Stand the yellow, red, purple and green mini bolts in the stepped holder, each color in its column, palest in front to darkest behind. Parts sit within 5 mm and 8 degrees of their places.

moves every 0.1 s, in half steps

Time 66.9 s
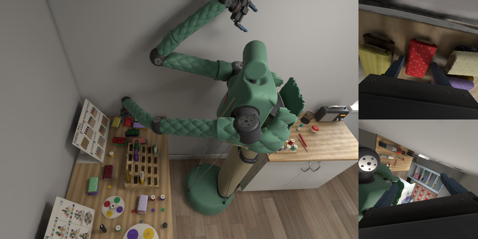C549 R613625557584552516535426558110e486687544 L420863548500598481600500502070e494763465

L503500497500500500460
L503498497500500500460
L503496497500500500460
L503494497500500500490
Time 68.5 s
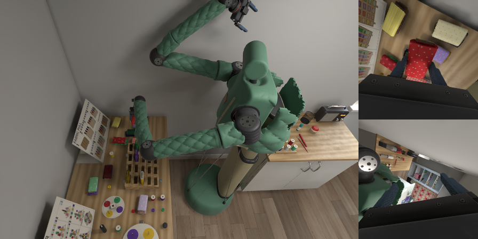C549 R613625557584552516535426558110e486687544 L439830529474596503592524532055e483752411

L563460416534464535500
L564464410535462537500e544530363
L561472405535462539500
L560478399536460541500
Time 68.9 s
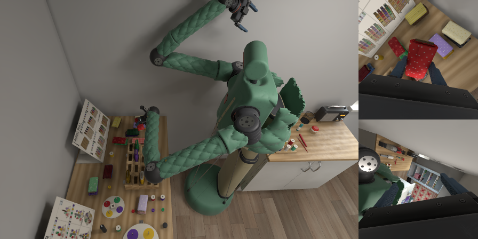C549 R613625557584552516535426558110e486687544 L452824510447583515571534562055e492758382

L556486393536460541500
L552490390536460541500e588560388
L547494387536460541500e594556395
L542496384536460543500e599556402
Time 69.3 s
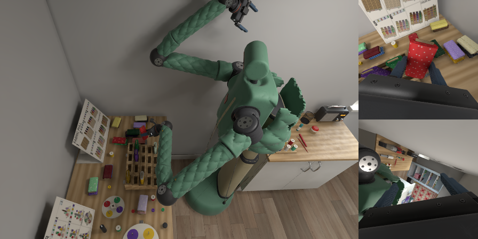C549 R613625556584552516535426558110e486687544 L462822487422560515540530587055e509770358

L537502379536460543500e603554410
L532506378536460543500e601544420
L525510374534460542500e597534429
L519512373533462540500e589524437
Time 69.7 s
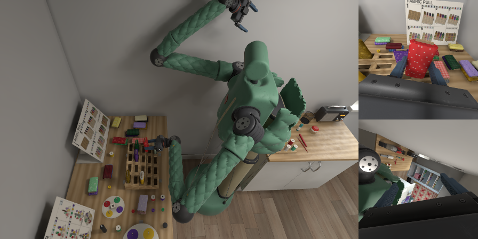C549 R613625556584552516535426558110e486688544 L467823462405533503507512599055e530779340

L508518371526470533500e576506438
L498522371520478524500e566486436
L484526383509488512500e551470442
L477528405503494503500e533466454
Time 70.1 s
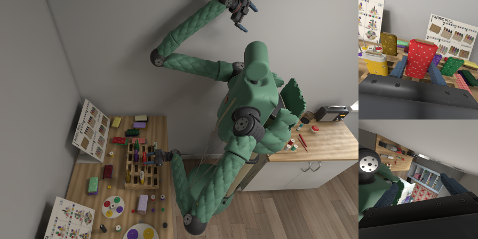C549 R613625556584552516535426558110e486688544 L465828437402519493493500600055e545776326

L481524441
L490516472
L497506495
hold
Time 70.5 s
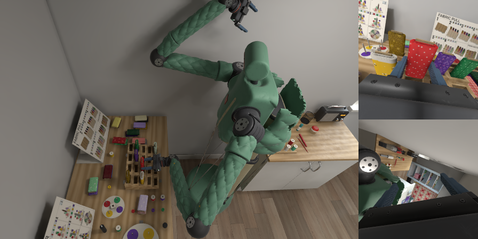C549 R613625556584552516535426558110e486688544 L463831431402519493492500600055e548773323

hold
hold
L503508503
L501518506
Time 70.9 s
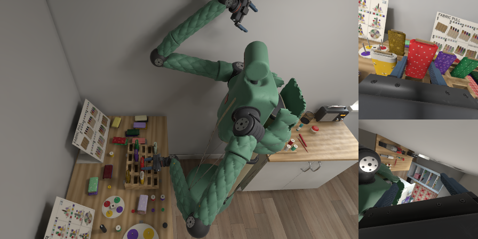C549 R613625556584552516535426558110e486688544 L463833431402519493492500600055e548774323

L501530506500500502500
L501534506
L503536503e493514514
L502532502
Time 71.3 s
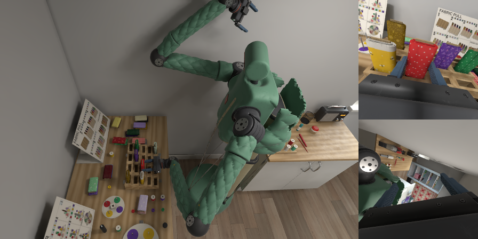C549 R613625556584552516535426558110e486688544 L463840431402518493492500600055e548777325

L498528502
L502518502
L502508502
L502502502500502500515
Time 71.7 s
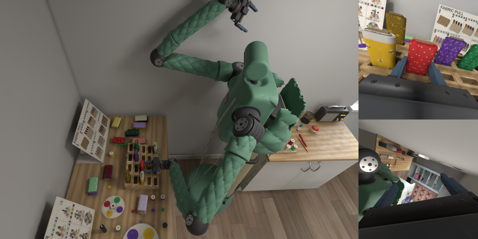C549 R613625556584552516535426558110e486688544 L463843431402518493492500600055e548779326

hold
hold
hold
hold
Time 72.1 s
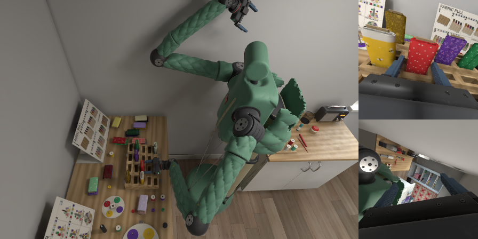C549 R613625556584552516535426558110e486688544 L463844431402519493493500600070e548779326

L507490503
L515478503
L535452502
L552424505502498498500e507474478
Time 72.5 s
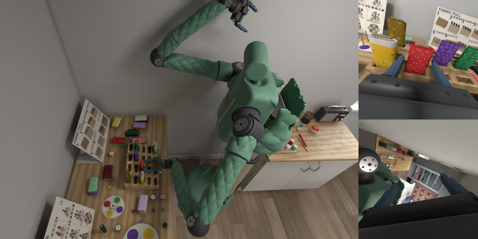C549 R613625556584552516535426558110e486688544 L467838432402519493493500600070e549778325

L556406502512492489500e506466472
L544400503526486478500e503464475
L518408500538480467500e498464480
L492420500547476461500e487464487
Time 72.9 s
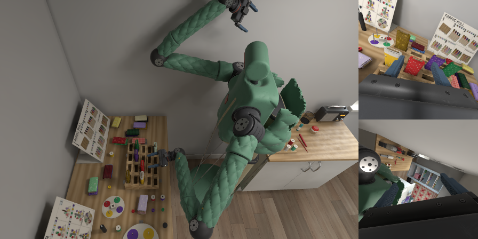C549 R613625556584552516535426558110e486688544 L474819431408538489481482597070e550770319

L465438498550474458500e478464493
L446452496552472456500e472464496
L431468495551472454500e469466501
L429482495551474454500e474474502
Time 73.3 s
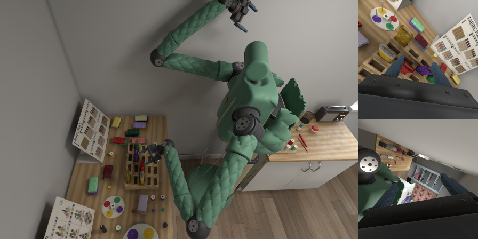C549 R613625556584552516535426558110e486688544 L462811430427568492454460579070e546763318

L423492494553474453500e475480506
L423502494553472453500e477488507
L423508494553472453500e476496513
L423514496555472453500e476506520
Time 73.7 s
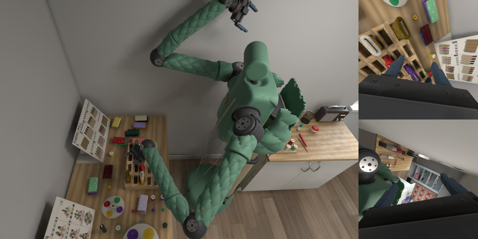C549 R613625556584552516535426558110e486688544 L445812429454588510426455550070e542760319

L421522495557472453500e475514524
L423526494555472453500
L425530494555472453500
L429534493555470453500
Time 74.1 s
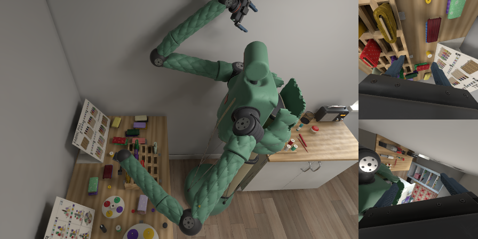C549 R613625556584552516535426558110e486688544 L428819427480590539406471518070e537764324

L433538492554472455500
L430544489552474458500
L425556486540480467500
L424568480526486478500
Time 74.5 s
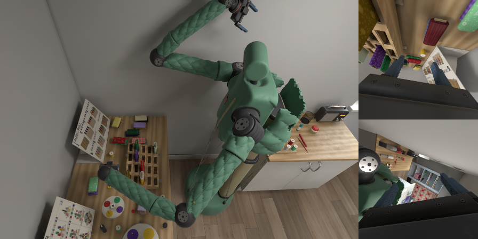C549 R613625556584552516535426558110e486688544 L413829424495576564400497496070e532774334

L432576478512492489500
L446572479
L468552487
L488528492
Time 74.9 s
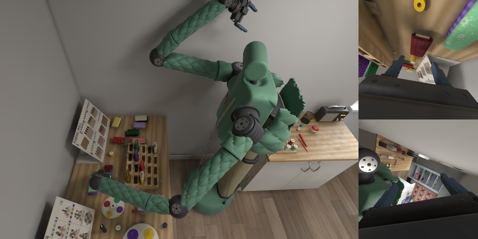C549 R612625557584552516535426558110e486687544 L402843420496574567400500493070e525780346

L500508498
hold
hold
hold
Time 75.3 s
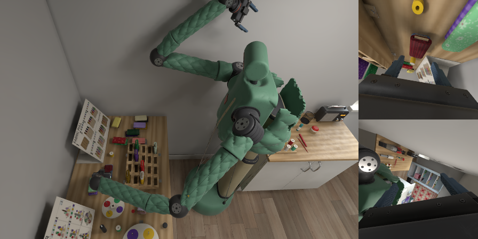C549 R613625556584552516535426558110e486687544 L402844420495574567400500493070e525780347

hold
hold
hold
L502494502
hold
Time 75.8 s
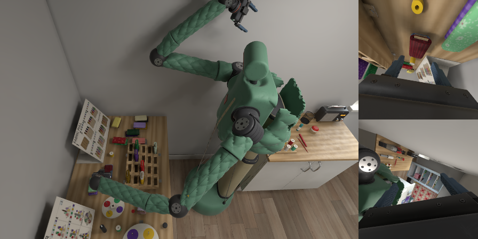C549 R613625556584552516535426558110e486687544 L402844420495575567400500493070e525780347

hold
hold
hold
L505510503
L507526503e487508523
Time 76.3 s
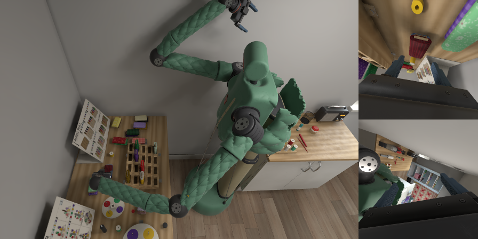C549 R613625556584552516535426558110e486688544 L402844420495575566400500493070e525780347

L509540502502500500500
L506544501
L506544501
L502534502
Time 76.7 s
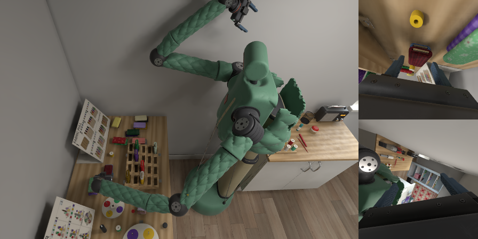C549 R613625556584552516535426558110e486688544 L403854420496574567400500494070e525783350

L502520502
L502510502498500500460
L502502502498500500460
L502496502500500500460
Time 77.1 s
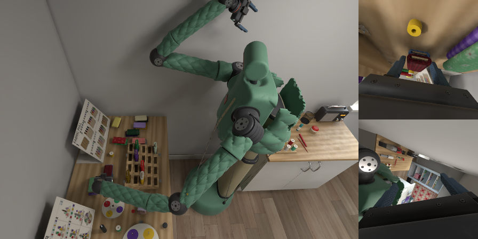C549 R613625556584552516535426558110e486687544 L403857420496574567400500493055e525785351

L502494502500500500460
L502494502500500500490
L502488502500500500490
L505474503500500502490
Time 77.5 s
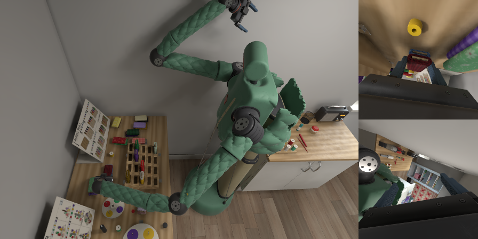C549 R613625556584552516535426558110e486687544 L403857420496574567400500493055e525785351

L510444506497502505500
L518420508490508508500
L525412509476522520500e491454467
L527426510462536533500e485446469
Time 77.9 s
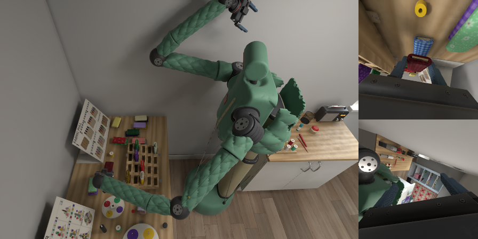C549 R613625556584552516535426558110e486687544 L406844421494579561400493501055e527779344

L527434510454546541500
L527438512450548542500
L527442512450546542500
L530442514450546542500
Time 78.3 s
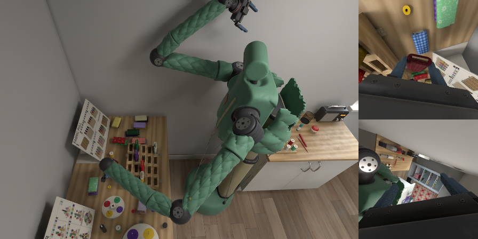C549 R613625556584552516535426558110e486688544 L411832423484592535412471538055e526767336

L534444515450546542500
L538446516450546542500
L543450517452546541500
L545452519450546544500
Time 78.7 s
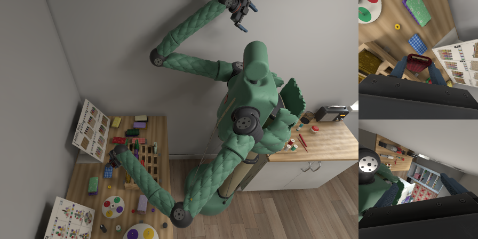C549 R613625556584552516535426558110e486688544 L418821426462592510441468575055e527760330

L549462520452544543500e503480485
L551468519452544541500
L557472516452546541500
L563480515453542539500
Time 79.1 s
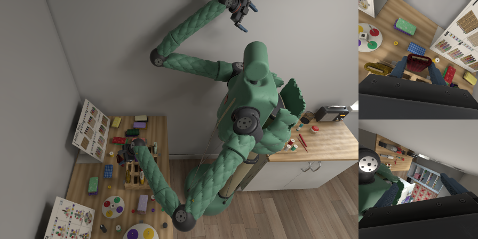C549 R613625556584552516535426558110e486688544 L429815429437578497477485596055e530756325

L569496507468530530500
L566510504481516516500
L547516500
L523514501498502502500e502504502
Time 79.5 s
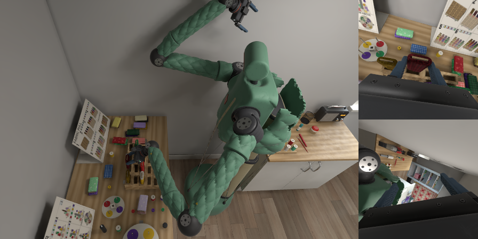C549 R613625556584552516535426558110e486688544 L441816430426567495493500600055e536758321

L505506503
hold
hold
L502496502
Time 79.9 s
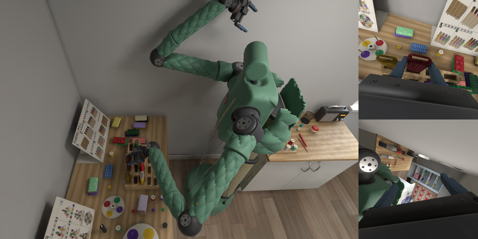C549 R612625557584552516535426558110e486688544 L441817430426567495493499600055e536757321

L504498499
L504506499498500500500
L504516499
L502526502
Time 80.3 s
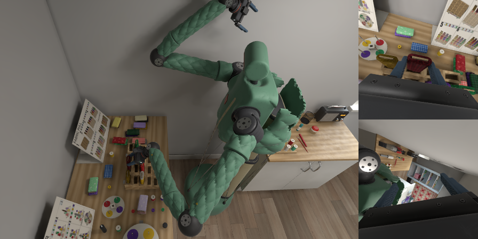C549 R613625556584552516535426558110e486688544 L442819430426567495493500600055e536758321

L502532502
L502534502
L502530502
L502524502
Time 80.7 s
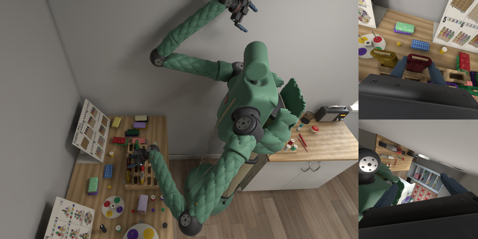C549 R613625556584552516535426558110e486688544 L441827430426567495493500600055e537761323

L504516501
L504508501
L502502502498500500515
Le489496506
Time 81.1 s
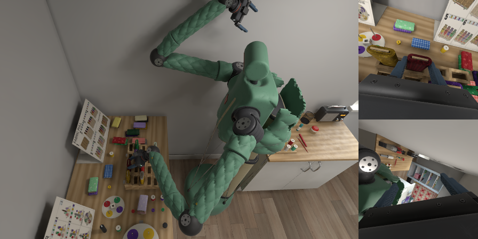C549 R613625556584552516535426558110e486688544 L442829430426567495493500600059e537763323

hold
hold
hold
L504492501
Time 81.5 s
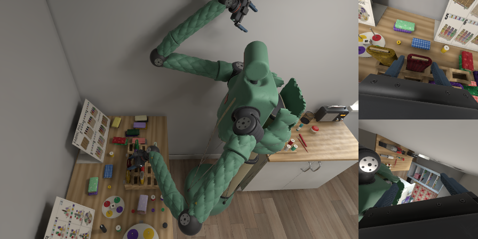C549 R613625556584552516535426558110e486688544 L441829430426567494493501600070e537762323

L507480503
L507456503
L500434510500500498500
L474432530501500496500
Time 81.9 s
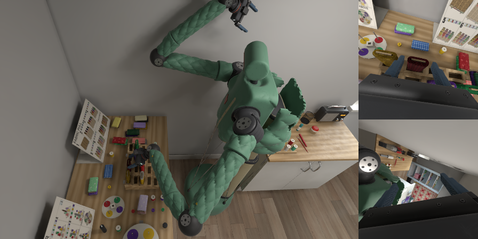C549 R613625556584552516535426558110e486688544 L442822430426567494493501600070e536760322

L447444557500500490500e433492548
L435472576500502471500e408494576
L434494588500504455506e398494592
L437508596502504444500e395498609
